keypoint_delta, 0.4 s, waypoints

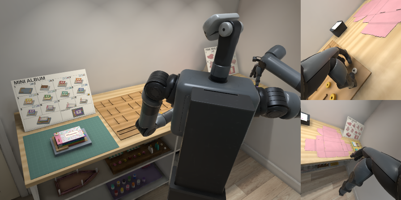R 653 509 1123, 0 100 0, 22 0 98, 96, tips 17 -13 122, 29 106 123, 6 107 125, -18 107 121. L 245 825 1211, 1 100 -2, 27 -2 -96, 17, tips 17 -23 108, 26 -69 109, 6 -44 75, -13 -40 67. Base. Camera 847, 4 52 85, 100 -7 0

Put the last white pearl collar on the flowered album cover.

R500500500 L499512499502501495500501504t500500500i501500500m500500500r500500500 B500500500
